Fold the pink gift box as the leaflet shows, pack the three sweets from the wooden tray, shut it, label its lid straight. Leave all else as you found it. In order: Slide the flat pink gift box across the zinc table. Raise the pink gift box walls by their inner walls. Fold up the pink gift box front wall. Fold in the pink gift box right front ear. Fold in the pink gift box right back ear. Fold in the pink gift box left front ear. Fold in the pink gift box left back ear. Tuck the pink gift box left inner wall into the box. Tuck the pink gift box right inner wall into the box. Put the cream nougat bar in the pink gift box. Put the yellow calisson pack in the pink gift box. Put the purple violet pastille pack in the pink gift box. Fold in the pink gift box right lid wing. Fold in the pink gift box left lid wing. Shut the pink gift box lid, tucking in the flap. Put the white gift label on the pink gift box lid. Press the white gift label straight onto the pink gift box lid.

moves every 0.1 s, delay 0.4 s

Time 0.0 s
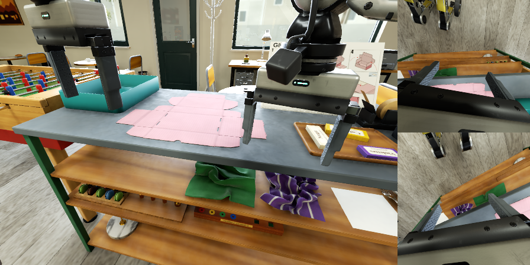C529 R533543309500600500414500551110e580501256 L454525320500600500414500551110e400485273 E530529

hold
R500499500 L500499500
R500495500e500495500 L500495500e500495500
R500490500e500490500 L500490500e500490500
R500486500e500486500 L500486500e500485500
R500483500e500482500 L500483500e500482500
R500479500e500479500 L500479500e500480500
R500475500e499478500 L500475500e501478500
R500475500e499478500 L500475500e501478500
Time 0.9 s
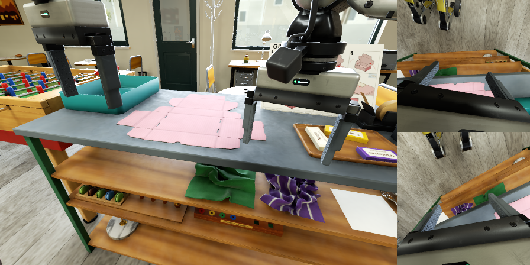C529 R533543309500600500414500551110e580501256 L454524320500600500414500551110e400485273 E530529

R500477500e499478500 L500478500e501479500
R500479500e500479500 L500480500e500480500
R500480500e500480500 L500480500e500480500
R500481500e500481500 L500481500e500480500
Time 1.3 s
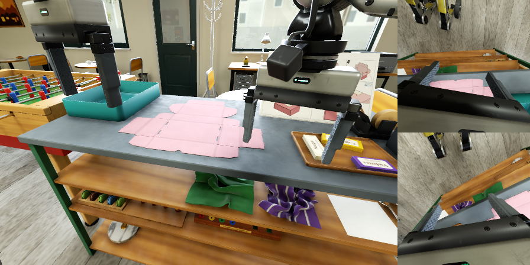C529 R533542309500600500414500551110e579500256 L454523320500600500414500551110e401484273 E530529

R500481500e500480500 L500480500e500480500
R500481500e500480500 L500481500e500480500
R500480500e500480500 L500480500e500480500
R500480500e500480500 L500480500e500480500
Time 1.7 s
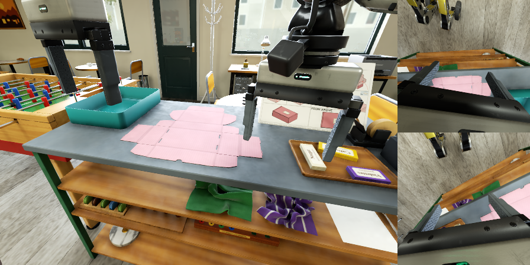C529 R533541309500600500414500551110e579500256 L454523320500600500414500551110e401484273 E530529

R500479500e500480500 L500479500e500480500
R500481500e500481500 L500481500e500480500
R500482500e500481500 L500482500e499481500
R500481500e500481500 L500481500e499481500
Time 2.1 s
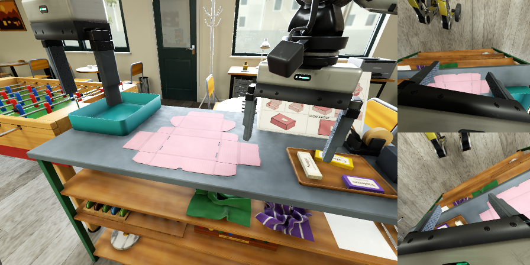C529 R533541309500600500414500551110e579500256 L454523320500600500414500551110e401484273 E530529

R500480500e500480500 L500480500e500480500
R500480500e500480500 L500480500e500480500
R500481500e500480500 L500481500e500480500
R500481500e500480500 L500481500e500480500
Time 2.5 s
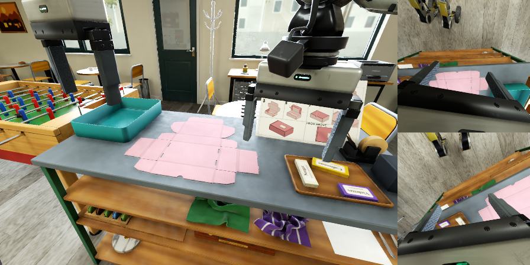C529 R533541309500600500414500551110e579500256 L454523320500600500414500551110e401484273 E530529

R500479500e500480500 L500479500e500480500
R500479500e500480500 L500479500e500480500
R500481500e500480500 L500481500e500480500
R500482500e501481500 L500482500e499481500
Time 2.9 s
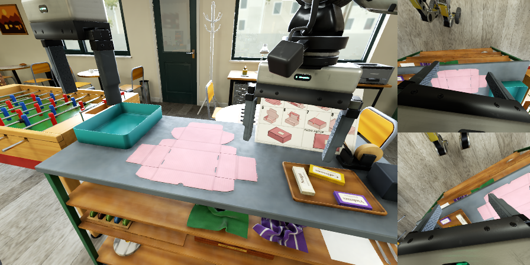C529 R533541309500600500414500551110e579500256 L454523320500600500414500551110e401484273 E530529

R500485500e501482500 L500485500e498482500
R500489500e502485501 L500489500e498485501
R500494500e501492500 L500494500e499492500
hold
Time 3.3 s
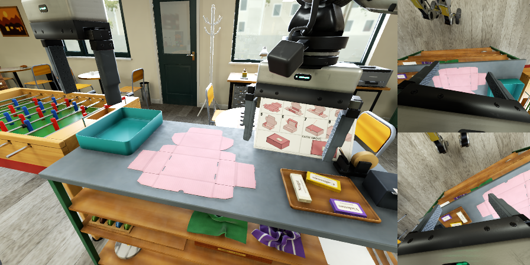C529 R533541310500600500414500551110e579500256 L454523320500600500414500551110e401484273 E530529

hold
hold
hold
E499501
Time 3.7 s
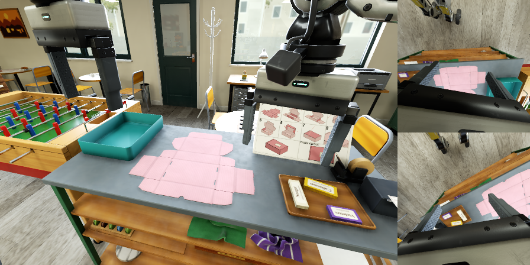C529 R533543309500600500414500551110e580501256 L454525320500600500414500551110e400485274 E530529

E486511
E459531
E427555
E406571
E405572
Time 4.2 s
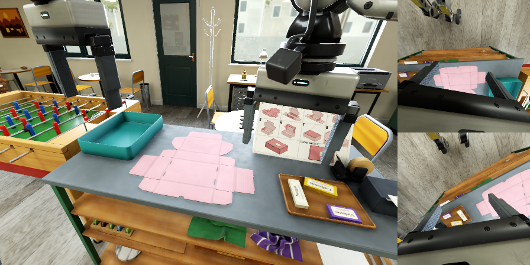C529 R533543310500600500414500550110e580500256 L453524319500600500414500550110e400485273 E530529

E424558
hold
hold
hold
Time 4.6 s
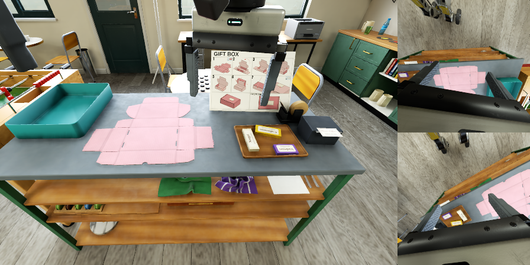C543 R505537318500600500402500521110e566495282 L427519303500600500402500521110e390479243 E512543

hold
hold
hold
hold
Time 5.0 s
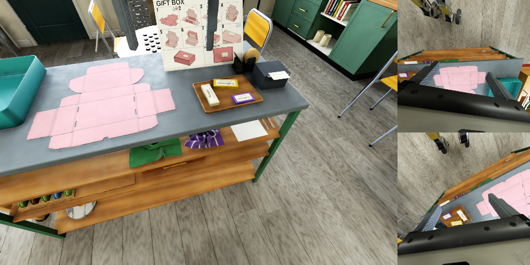C552 R487534320500600500400500501110e554492297 L413516289500600500400500501110e390476222 E500551

B500500502
B500500508
B500500517
B500500528
L499500499 B500500538
B500500547
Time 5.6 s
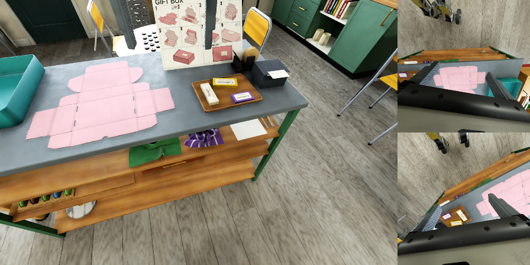C552 R486534320500600500400500501110e554492297 L413516289500600500400500500110e390476222 E500552

R499499500 B500500555
B500500562
R499500499 B500500568
B500500573
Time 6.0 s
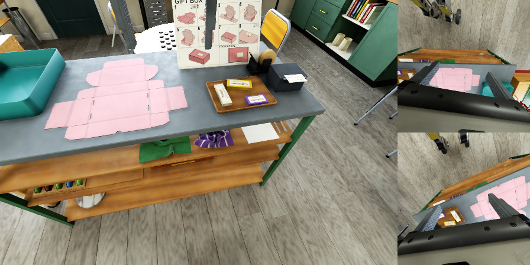C552 R486534320500600500400500501110e555492296 L412516289500600500400500500110e390476224 E500552

B500500575
B500500577
B500500577
L499499499 B500500576
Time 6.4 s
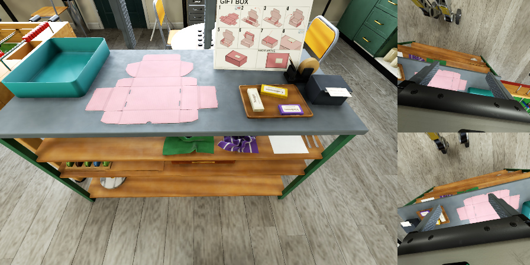C552 R486534320500600500400500501110e556492295 L412516289500600500400500500110e390476225 E500552

B500500573
L500500500 B500500569
B500500564
B500500558
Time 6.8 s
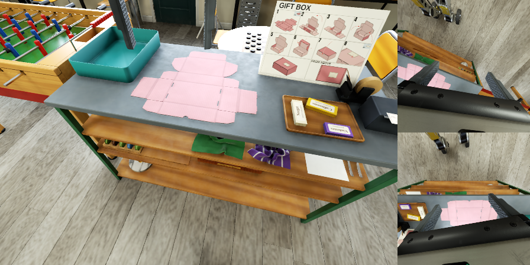C552 R486534320500600500400500501110e556492295 L412516289500600500400500500110e390476225 E500552

B500500550
B500500541
L501500501 B500500531
B500500522
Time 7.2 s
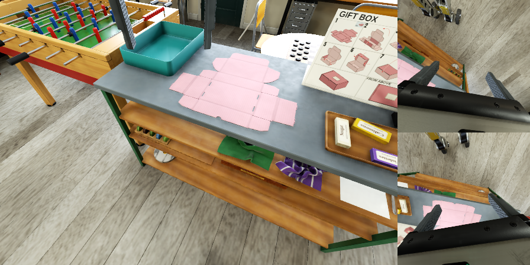C552 R486534320500600500400500501110e555492296 L412516289500600500400500500110e390476224 E500552

R501500501 B500500512
L501500501 B503500503
R501500500 B514500499
B528500499
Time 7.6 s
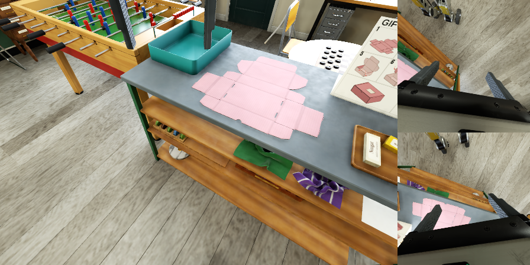C552 R486534320500600500400500501110e554492296 L412516289500600500400500500110e390476223 E500552

B541500500
L499501503 B551500500
B557500500
B558500500
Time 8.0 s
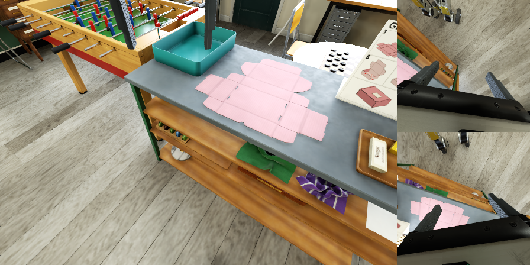C551 R486534320500600501400500501110e553492296 L413515289500600501400500500110e390476222 E500552

B555500500
B549500500
B539500500
B527500500
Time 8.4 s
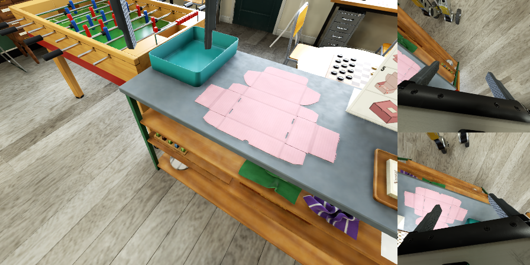C552 R486534320500600500400500501110e554492294 L413515289500600500400500500110e390476219 E500552

B513500500
B502500496
B498500485
B499500472
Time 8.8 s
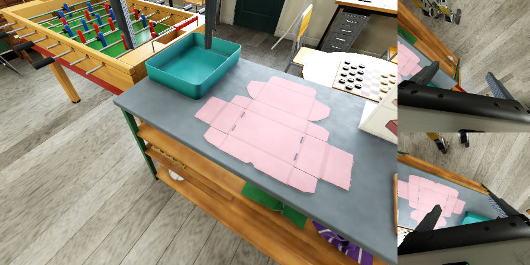C552 R486534320500600500400500501110e554491295 L413516289500600500400500500110e390476220 E500552

R502501502 L502500502 B500500459
B501500448
B501500439
L500500500 B500500433
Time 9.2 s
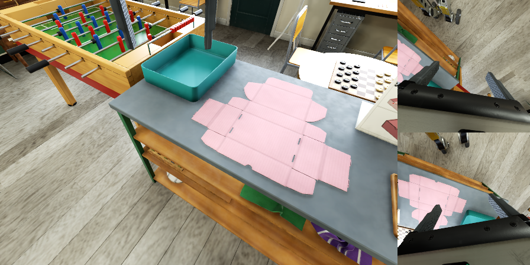C552 R486534320500600500400500501110e553492298 L413515289500600500400500500110e390476222 E500552

B500500429
B500500427
R501500500 B500500428
B500500432
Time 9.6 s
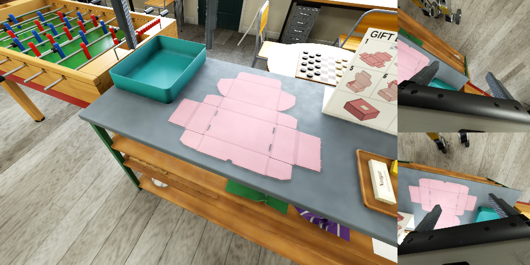C552 R487534320500600500400500501110e552492298 L413515289500600500400500500110e390476219 E500552

B500500438
L500500500 B500500446
R499500500 B500500456
B500500468
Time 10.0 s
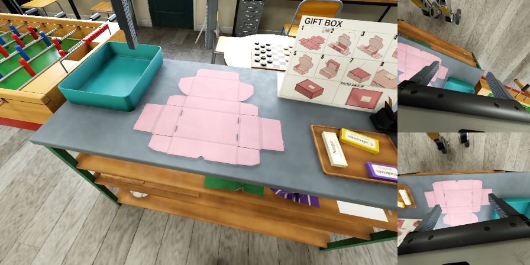C552 R487534320500600500400500501110e552492298 L413515289500600500400500500110e390476219 E500552

L499500499 B500500482
R499499499
R498499499 L499500499
R499500500
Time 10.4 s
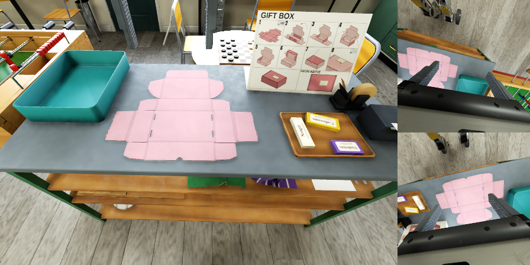C552 R487534320499600500400499501110e553492298 L413515289500600500400500500110e390475221 E500552

hold
hold
R500500500
hold
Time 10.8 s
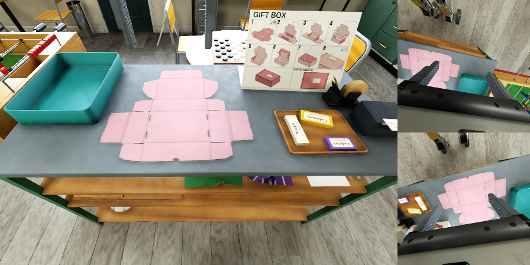C552 R486534320500600500400500501110e554492297 L413515289500600500400500500110e390476222 E500552

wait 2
L499500501
L497501504502499499500
L495503507504497499500
L493504510505495499500
L491504513506495498500e491509502
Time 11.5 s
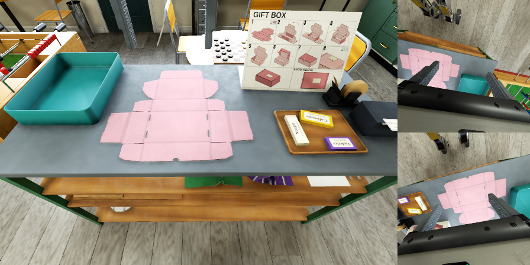C552 R486534320500600500400500501110e554492297 L413515289500600500400500500110e390476222 E500552

L488505517507494497500e488513503
L485507521509492497500e487515502
L483508523510491496500e486517502
L481509526512490495500e486519502
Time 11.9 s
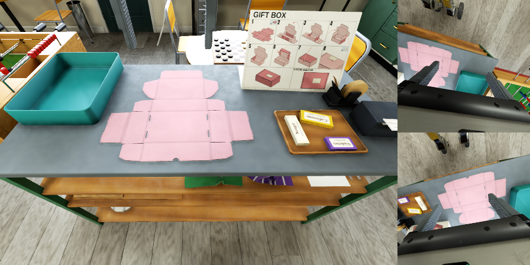C552 R486534320500600500400500501110e554492297 L410517293501600506400502495110e388477222 E500552

L479511529513489495500e485521503
L478512531513488495500e484524505
L477513534514487494500e484527506
L476515536514486493500e485529507
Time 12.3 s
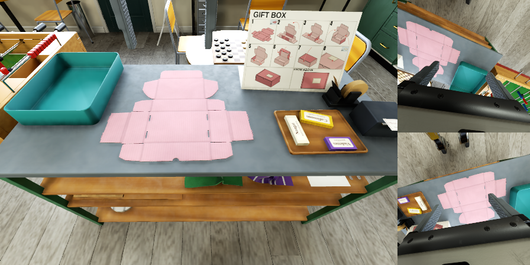C552 R486534320500600500400500501110e554492297 L403520302506598521402509483110e383484223 E500552

L476517538515486492500e485532509
L477519540515487492500e486535510
L479521541516487491500e488537512
L482523542516487491500e490539514
